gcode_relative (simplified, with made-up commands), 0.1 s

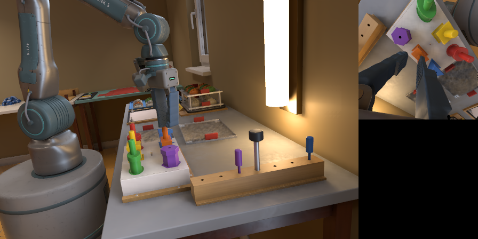R 359 -220 147, 0 0 -100, -34 94 0, 25. Base. Camera 197 -886 336, 28 92 -26, 94 -32 -11

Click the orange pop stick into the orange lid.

G91 G1 X-0.2 Y1.1 Z7.3
